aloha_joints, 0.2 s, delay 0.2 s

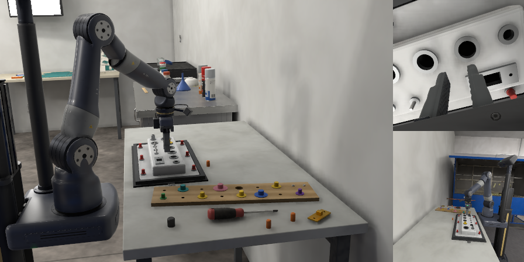R joints -37 22 100 0 58 38, 359 230 87, -1 0 -100, -2 -100 0, 26. Torso joints 461. Base. Camera 237 -1196 531, 16 95 -26, 99 -17 -3
[-0.650, 0.383, 1.748, 0.007, 1.014, 0.662, 0.24, 0.461, 0.000, 0.000, 0.000]

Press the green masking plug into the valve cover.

[-0.429, 0.251, 1.957, 0.000, 0.941, 0.444, 0.24, 0.461, 0.000, 0.000, 0.000]
